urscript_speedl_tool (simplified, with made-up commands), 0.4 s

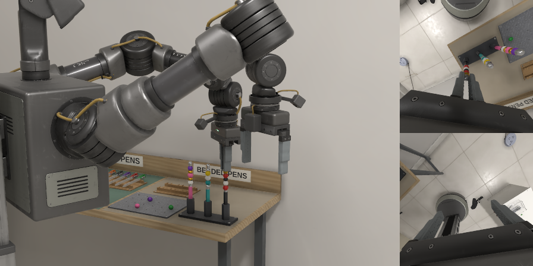R 140 362 1344, 0 100 0, 59 0 -81, 110. L 70 473 1720, 1 100 0, -36 0 93, 11. Camera 640, 0 21 98, 100 1 0

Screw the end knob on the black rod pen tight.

right: speedl(in_tool([0.000, 0.000, 0.000, 0.00, 0.00, 0.00]), a=5)
right: rq_move(0)
left: speedl(in_tool([0.001, 0.000, 0.001, 0.00, 0.01, 2.16]), a=5)
left: rq_move(238)
